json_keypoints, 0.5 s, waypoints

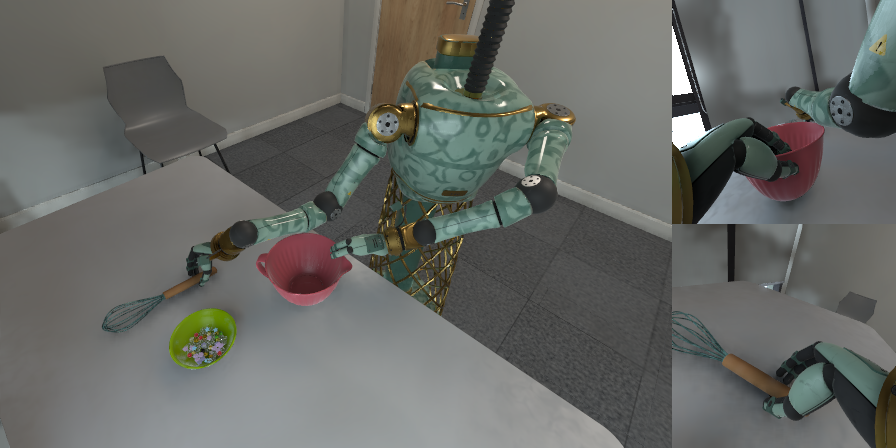R 275 -621 769, 33 -34 -88, -72 -69 0, 30, tips 13 18 105, 18 61 105, 3 60 105. L 252 -291 838, -31 -65 -69, -56 72 -42, 1, tips 13 -33 105, 18 -48 105, 4 -46 106. Camera 741 -319 1385, -73 3 -69, 2 100 3
{"right": {"points": [235.6, -580.5, 875.0, 292.8, -603.9, 769.1, 256.5, -638.6, 769.1], "thumb": [12.6, 17.9, 104.6], "index": [18.0, 61.0, 105.4], "middle": [3.0, 60.5, 105.5]}, "left": {"points": [289.0, -213.5, 921.3, 245.8, -283.6, 833.4, 257.7, -299.0, 842.4], "thumb": [12.5, -33.1, 105.2], "index": [17.7, -48.1, 105.4], "middle": [3.5, -46.3, 105.7]}}

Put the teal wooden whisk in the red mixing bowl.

{"right": {"points": [235.5, -580.5, 873.7, 288.9, -607.6, 767.8, 260.1, -635.2, 767.9], "thumb": [12.6, 23.9, 104.6], "index": [18.0, 56.0, 105.4], "middle": [3.0, 55.5, 105.5]}, "left": {"points": [289.3, -213.8, 921.3, 246.4, -284.4, 833.7, 257.7, -299.0, 842.2], "thumb": [14.6, -53.0, 97.2], "index": [16.9, -37.2, 101.0], "middle": [3.4, -39.3, 102.6]}}
